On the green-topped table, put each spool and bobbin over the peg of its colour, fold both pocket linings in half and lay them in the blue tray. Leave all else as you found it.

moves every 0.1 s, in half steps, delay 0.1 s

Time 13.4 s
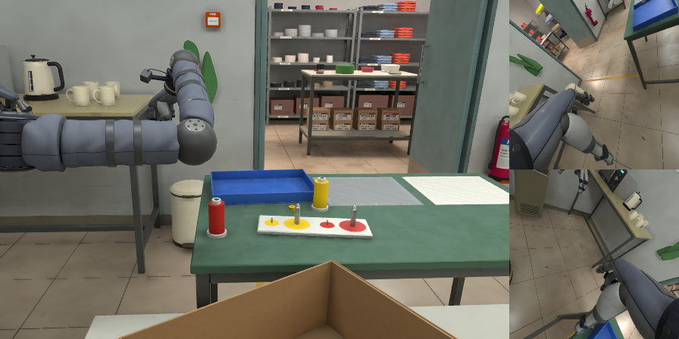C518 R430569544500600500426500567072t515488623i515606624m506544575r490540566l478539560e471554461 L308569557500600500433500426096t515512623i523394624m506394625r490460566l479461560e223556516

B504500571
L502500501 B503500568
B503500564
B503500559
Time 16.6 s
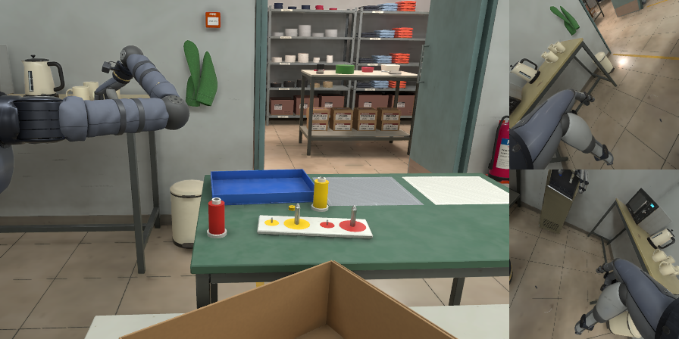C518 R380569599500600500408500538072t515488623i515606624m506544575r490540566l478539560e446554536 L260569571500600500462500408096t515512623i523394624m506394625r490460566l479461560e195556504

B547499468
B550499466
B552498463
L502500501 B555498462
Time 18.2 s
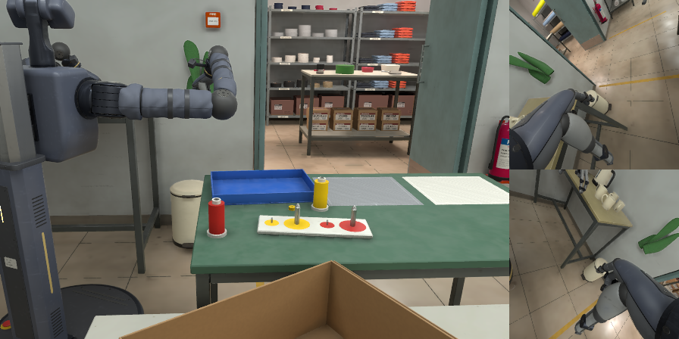C518 R454569662500600500439500579072t515488623i515606624m506544575r490540566l478539560e480554574 L337569698500600500421500439096t515512623i523394624m506394625r490460566l479461560e246556672

B576496450
B576496450
B576496449
B576496449
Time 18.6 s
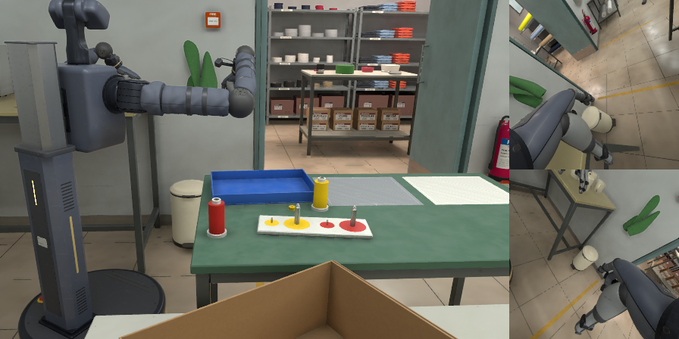C518 R482569673500600500452500588072t515488623i515606624m506544575r490540566l478539560e494554582 L372569727500600500412500452096t515512623i523394624m506394625r490460566l479461560e278556715

B576496449
B575496450
B574496451
B573496452
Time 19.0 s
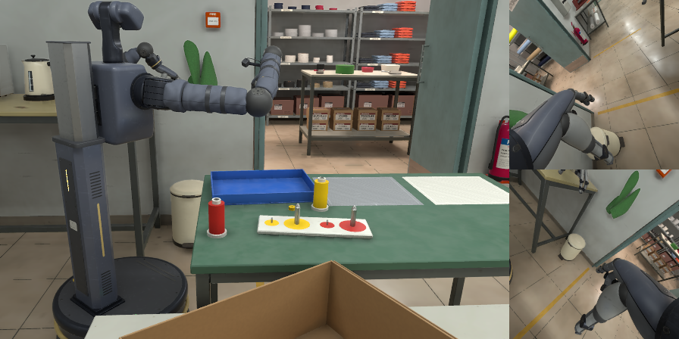C518 R511569679500600500467500594072t515488623i515606624m506544575r490540566l478539560e508554587 L411569749500600500406500467096t515512623i523394624m506394625r490460566l479461560e316556753

B572496452
B571496454
B569497456
B567497457
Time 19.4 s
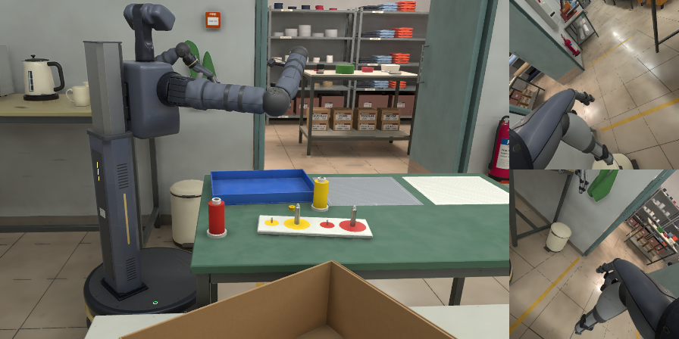C518 R539569680500600500481500598072t515488623i515606624m506544575r490540566l478539560e523554590 L450569765500600500402500481096t515512623i523394624m506394625r490460566l479461560e358556782

B566497458
B564497459
B561497461
B559498463
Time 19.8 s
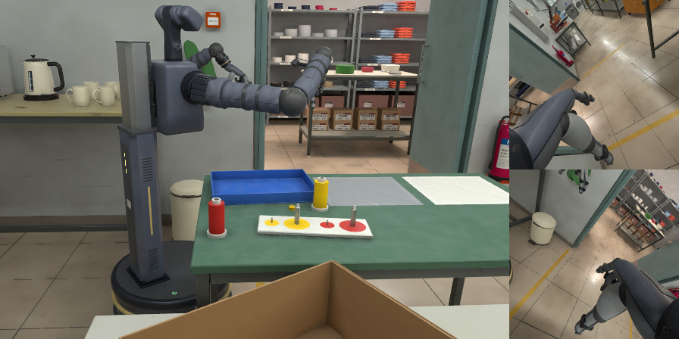C518 R565569677500600500495500600072t515488623i515606624m506544575r490540566l478539560e536554590 L488569773500600500400500495096t515512623i523394624m506394625r490460566l479461560e398556803

B557498466
B554498467
B550498467
B548499471
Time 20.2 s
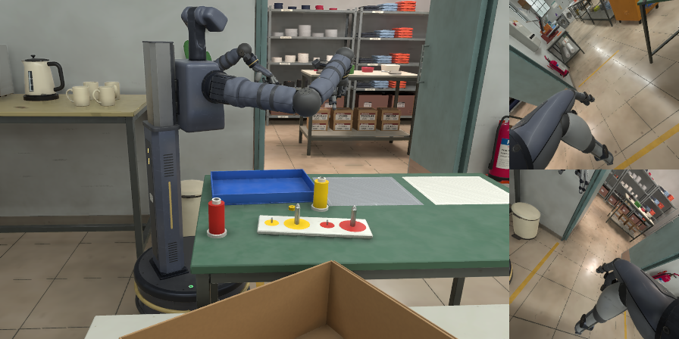C518 R585569673500600500506500600072t515488623i515606624m506544575r490540566l478539560e547554589 L520569777500600500400500506096t515512623i523394624m506394625r490460566l479461560e434556817

B545499473
B542499474
B538499476
B535499479
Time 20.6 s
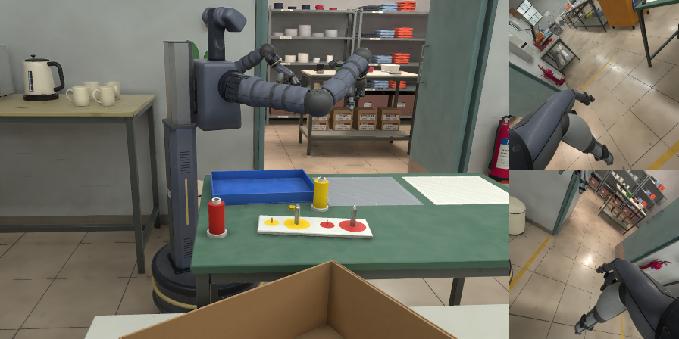C518 R601569668500600500514500599072t515488623i515606624m506544575r490540566l478539560e556554588 L545569777500600500401500514096t515512623i523394624m506394625r490460566l479461560e463556824

B531499481
B527500484
R499498501 L497500503 B524500487
R497498503 B521500488
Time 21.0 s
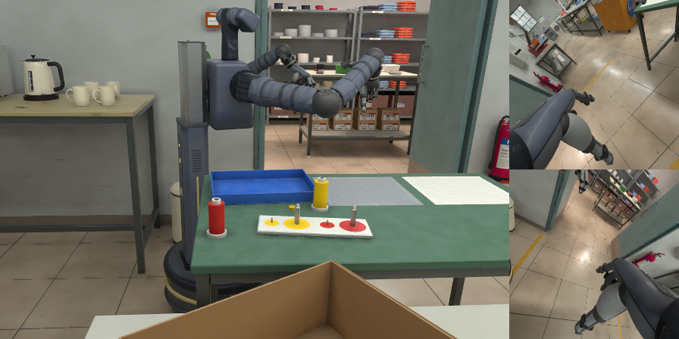C518 R612569664500600500520500598072t515488623i515606624m506544575r490540566l478539560e562554587 L561569776500600500402500520096t515512623i523394624m506394625r490460566l479461560e482556828

B517500489
B512500492
L497498497 B509500493
B505500495
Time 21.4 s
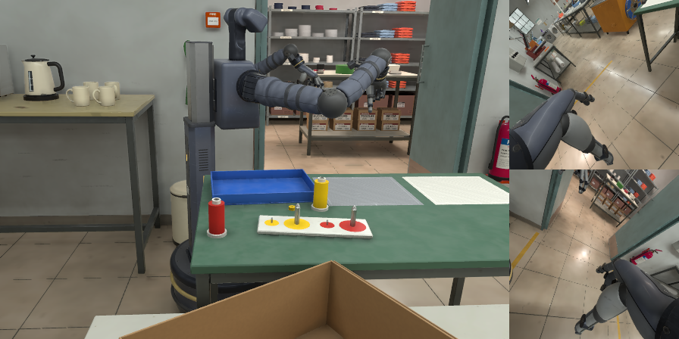C518 R617569663500600500522500598072t515488623i515606624m506544575r490540566l478539560e565554587 L569569776500600500403500522096t515512623i523394624m506394625r490460566l479461560e491556830

B502500496
B501500493
B503500487
B506500481
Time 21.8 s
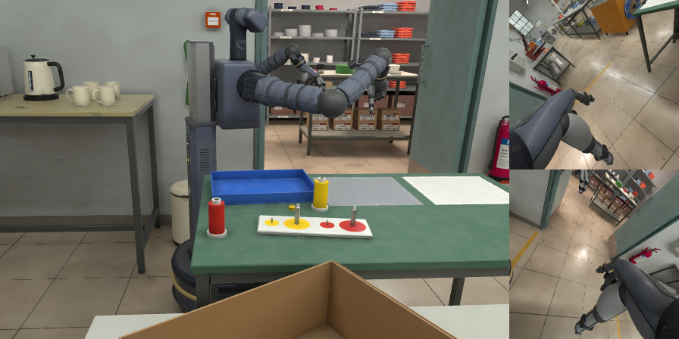C518 R617568661500600500524500597072t515488623i515606624m506544575r490540566l478539560e564554585 L571569775500600500403500524096t515512623i523394624m506394625r490460566l479461560e495556829

B508500476
R503502497 B510500471
L501500499 B512500465
B514500459
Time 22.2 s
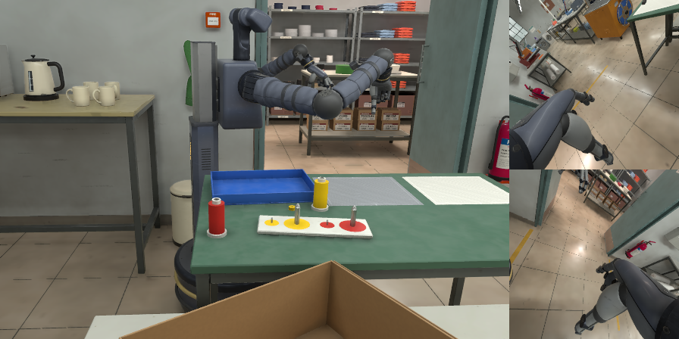C518 R618569649500600500533500595072t515488623i515606624m506544575r490540566l478539560e558554579 L582569766500600500405500533096t515512623i523394624m506394625r490460566l479461560e511556828

B515499454
B517499449
B519499444
B520499440
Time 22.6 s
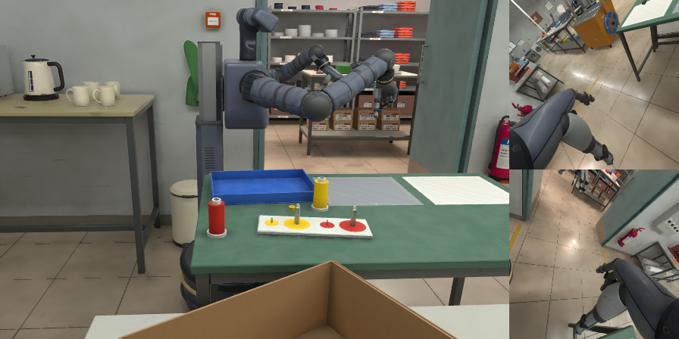C518 R616569628500600500547500588072t515488623i515606624m506544575r490540566l478539560e547554568 L600569750500600500412500547096t515512623i523394624m506394625r490460566l479461560e539556822

L501500498 B521499435
R499500497 B523498431
B525498427
L501500498 B525498425
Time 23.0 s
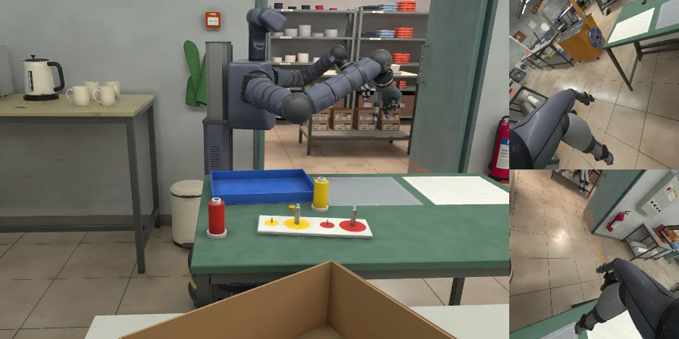C518 R610569601500600500564500577072t515488623i515606624m506544575r490540566l478539560e529554557 L619569723500600500423500564096t515512623i523394624m506394625r490460566l479461560e575556806

B526498423
B527498420
B527498418
B527498417
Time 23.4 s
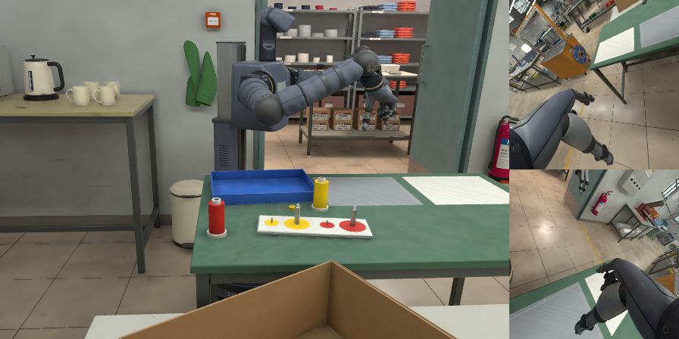C518 R596569572500600500581500559072t515488623i515606624m506544575r490540566l478539560e507554549 L634569689500600500441500581096t515512623i523394624m506394625r490460566l479461560e611556780

R498500500 B528497415
B529497415
B528497416
B528497418
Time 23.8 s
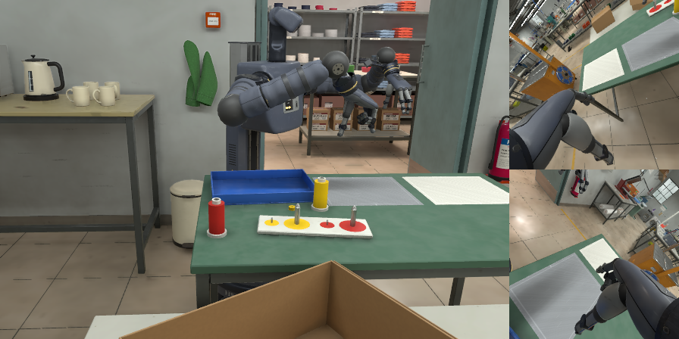C518 R573569546500600500593500536072t515488623i515606624m506544575r490540566l478539560e481554547 L640569649500600500464500593096t515512623i523394624m506394625r490460566l479461560e641556743

B527497418
B527497420
B526497422
B525498425
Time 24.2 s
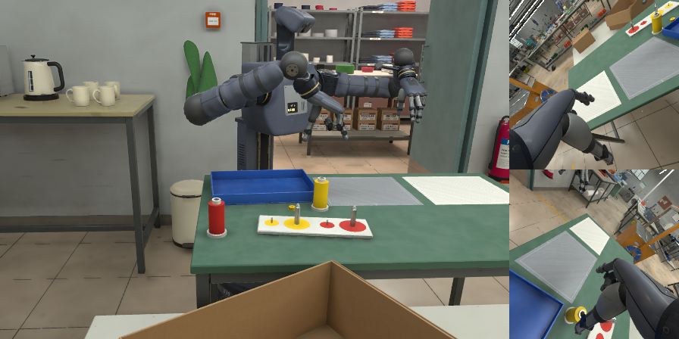C518 R545569528500600500599500512072t515488623i515606624m506544575r490540566l478539560e456554551 L636569610500600500488500599096t515512623i523394624m506394625r490460566l479461560e661556701

B524498428
B524498430
B522498433
B521498438
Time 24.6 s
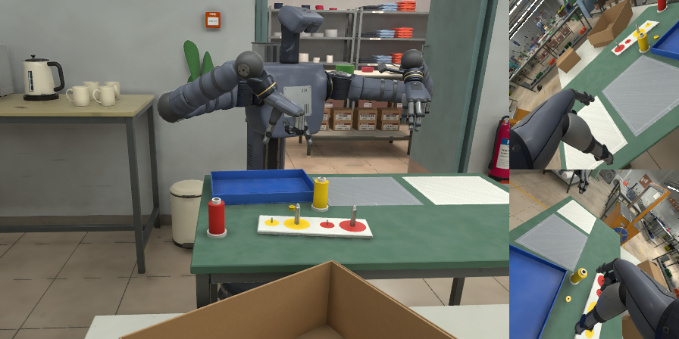C518 R519569518500600500600500490072t515488623i515606624m506544575r490540566l478539560e437554560 L625569579500600500510500599096t515512623i523394624m506394625r490460566l479461560e669556662

B519498442
B518498447
R501498501 B516498452
B514498458
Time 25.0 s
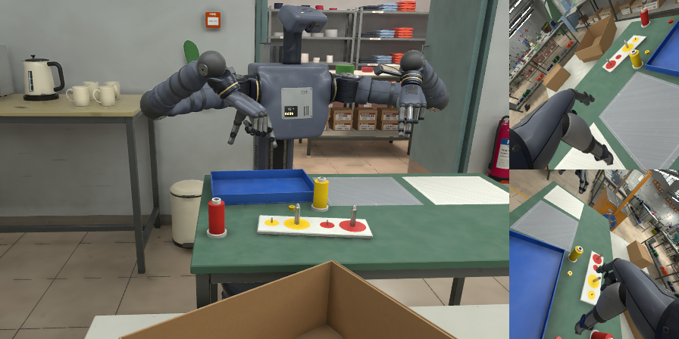C518 R497569514500600500596500473072t515488623i515606624m506544575r490540566l478539560e423554569 L612569556500600500527500596096t515512623i523394624m506394625r490460566l479461560e669556631

L501500501 B512498463
B510499469
R502500501 B508499474
B506499480
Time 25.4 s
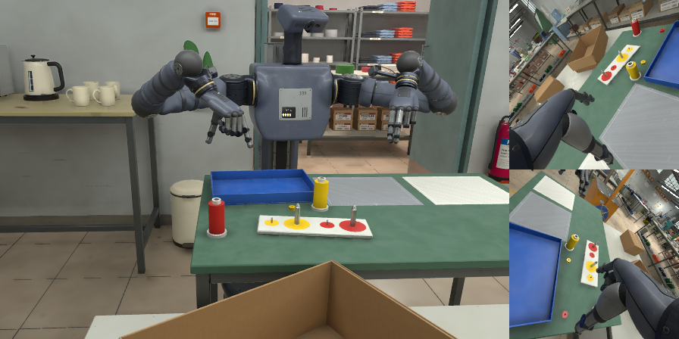C518 R484569513500600500593500464072t515488623i515606624m506544575r490540566l478539560e416554575 L603569544500600500536500593096t515512623i523394624m506394625r490460566l479461560e667556614

B504499485
R503498500 L503498502 B502499491
hold
L500500503
